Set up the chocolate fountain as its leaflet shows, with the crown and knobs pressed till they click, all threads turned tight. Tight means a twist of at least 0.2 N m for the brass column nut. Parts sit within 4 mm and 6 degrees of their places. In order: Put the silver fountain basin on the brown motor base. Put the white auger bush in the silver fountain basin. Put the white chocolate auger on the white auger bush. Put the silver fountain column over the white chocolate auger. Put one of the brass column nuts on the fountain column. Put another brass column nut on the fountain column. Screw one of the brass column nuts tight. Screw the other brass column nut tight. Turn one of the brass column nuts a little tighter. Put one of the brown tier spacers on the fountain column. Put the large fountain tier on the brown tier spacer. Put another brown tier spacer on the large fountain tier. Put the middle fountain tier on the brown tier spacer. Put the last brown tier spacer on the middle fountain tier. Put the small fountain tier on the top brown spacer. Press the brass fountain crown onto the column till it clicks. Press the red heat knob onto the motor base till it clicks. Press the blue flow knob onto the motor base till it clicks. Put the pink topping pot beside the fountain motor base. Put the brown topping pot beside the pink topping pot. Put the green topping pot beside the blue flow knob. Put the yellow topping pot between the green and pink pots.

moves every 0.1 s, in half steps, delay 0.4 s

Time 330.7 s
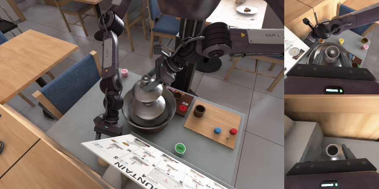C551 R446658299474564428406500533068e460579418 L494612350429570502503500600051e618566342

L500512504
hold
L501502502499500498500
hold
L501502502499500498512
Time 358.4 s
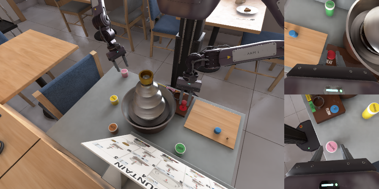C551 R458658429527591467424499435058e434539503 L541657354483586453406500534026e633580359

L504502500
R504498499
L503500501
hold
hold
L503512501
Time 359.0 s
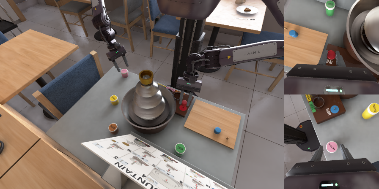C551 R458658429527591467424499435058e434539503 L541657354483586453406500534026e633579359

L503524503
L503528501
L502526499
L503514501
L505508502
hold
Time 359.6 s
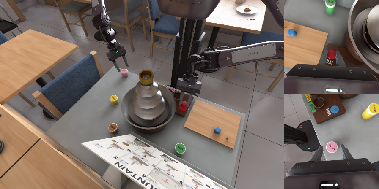C551 R458657429527591467424499435058e434539503 L541661354483586453406500534026e631580358

hold
L503508503
L503518503
L503522503
L505528502
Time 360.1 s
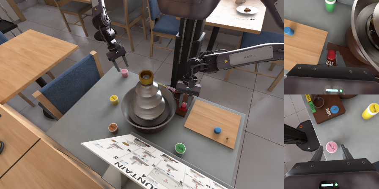C551 R458658429527591467424499435058e434539503 L541664354483586453406499534026e630580357

hold
L505528502
hold
hold
L505512502
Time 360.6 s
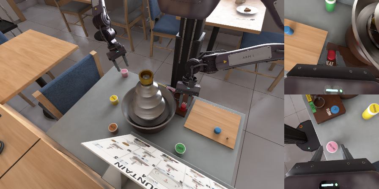C551 R458657429527591467424499435058e433539503 L541665354482585451406499533026e628580356

L503500503
L503498503
hold
hold
hold
L503500503500500500513
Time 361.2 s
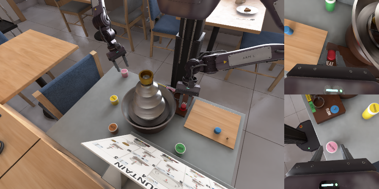C551 R458658429527591468424500435058e433540503 L541665354483586452406500533026e629580357

hold
L503502503
hold
hold
L502496499
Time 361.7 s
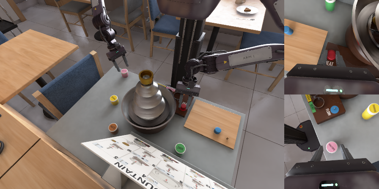C551 R458657429527591467424499435058e434539503 L541665354483586452406500533026e629580357

L504480499
L512464493
L533460479
L555466463
L572478446
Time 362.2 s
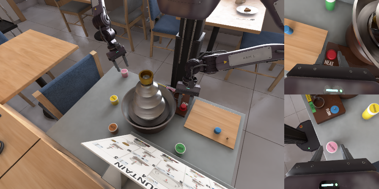C551 R458657429527591467424499435058e434539503 L541665354483586453406500533039e630580357

L583488435
L585498430
L583506429
L579514430
L569518438
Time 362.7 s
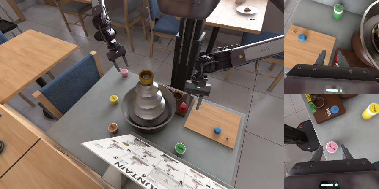C551 R458657429527591467424499435058e434539503 L551657346483586453406500534039e642571360

L549520454
L530520472
L514512486
hold
hold
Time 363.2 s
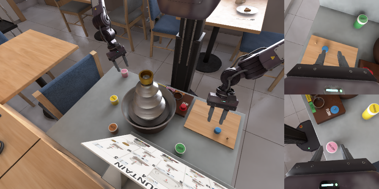C551 R458657429527591467424499435058e434539503 L573659326483586453406500533039e652555362

hold
hold
hold
L499500503
hold
L501498502
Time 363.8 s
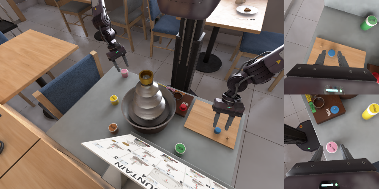C551 R458657429527591467424499435058e434539503 L576662322483586453406500533039e652554362

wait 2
L499514498501500497500
L500528496
L500530494
L500526496500500500476
L499516498
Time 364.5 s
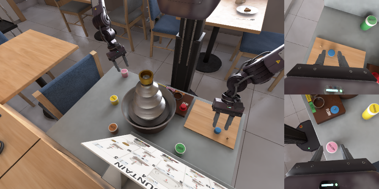C551 R458657429527591467424499435058e434539503 L576663322484587453406500533039e651556362

L500508500
L501502502
hold
hold
hold
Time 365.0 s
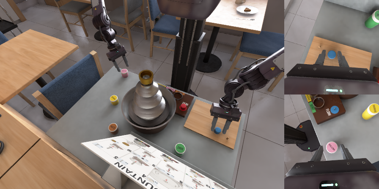C551 R458657429527591467424499435058e434539503 L576669321484587453406501533032e650560361

hold
L496476508
L489454517
L468442541
L448444568
L437452583500502500500
L431462591500506500500
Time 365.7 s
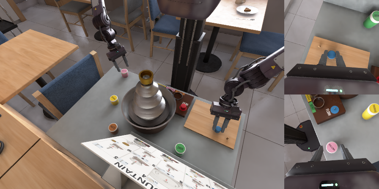C551 R458657429527591468424499435058e434539503 L575665322484587453406500533026e650559361

L428468595500510500500
L426472595500512500500
L424474594500514500500
L421474591498514501500
L419472585498514501500
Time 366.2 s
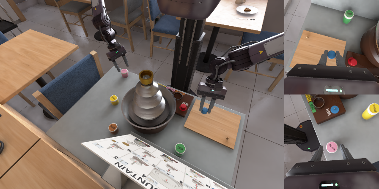C551 R458657429527591467424499435058e434539503 L558652345482587454407501537026e648564361

L415470581500516500500
L411470577503516501500
L408466568501516502500e416574520
L404460559501516502500e410570527
L401458549500516500500e408566538
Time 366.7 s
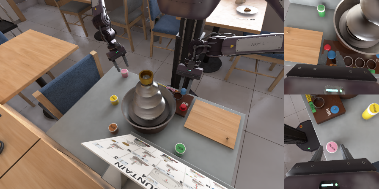C551 R458658429527591468424500435058e434539503 L535644369476587456413501550026e629579355

L395458539500516500500e404558546
L394460531501514502500
L398476525501512502500
L404498523499510503500
L420528519499508503500
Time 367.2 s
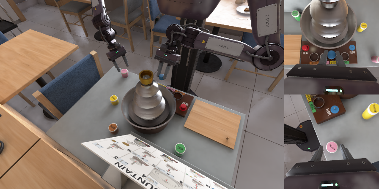C551 R458657429527591467424499435058e434539503 L511635384470587460421501561026e609594362

L437558515
L459586509500502500500
L474602505
L489592504
L500568500
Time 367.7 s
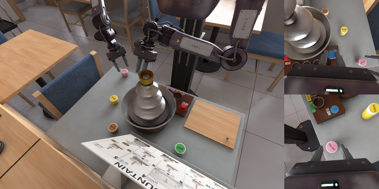C551 R458658429527591467424499435058e434539503 L483637391467587463427501568026e583602373

L504538499
hold
L504500500
hold
hold
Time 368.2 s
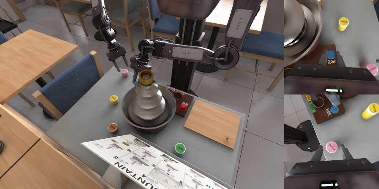C551 R458658429527591467424499435058e434539503 L479657392467587463427501569026e579601373

hold
L504498499
hold
hold
L504500500
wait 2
R506518498 L500510500
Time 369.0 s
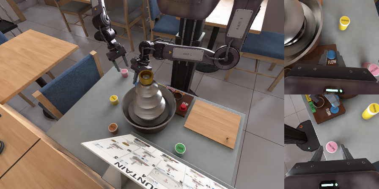C551 R458658429527591467424499435058e434539503 L480658392467587463427501569026e580601373

R507538495 L498524501
R508544493 L501528502
R506538493501500502480 L501524502
R506524498 L503514501
R504510499500500500500
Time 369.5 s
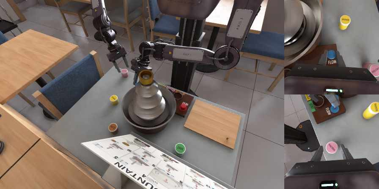C551 R459662429527591468424500435058e433543501 L480660392467587463427501568026e579601373

hold
hold
hold
hold
hold
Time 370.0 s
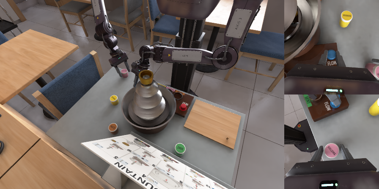C551 R459668427527591468424500435049e432547498 L479664392466587463427501568026e578601373

hold
R503498501500500500495 L503508501
L503518501
L502520499
L502528499e500506511
L502528499
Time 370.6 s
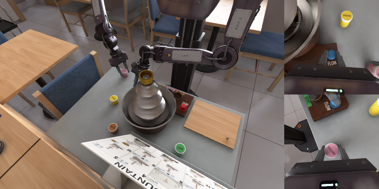C551 R459668427527591468424500435042e432547498 L479664392467587463427501568026e578601373

hold
L502528499
R499498498
hold
hold
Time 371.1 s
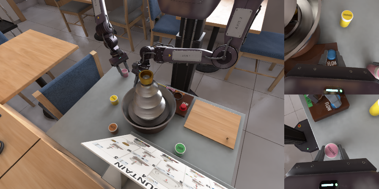C551 R460668428527591468424500435042e432547498 L480665392466586462427500568026e578601373

L502512499
L503500501
L503496501502502499500
hold
hold
R503470501501502502500 L503498501500500500513
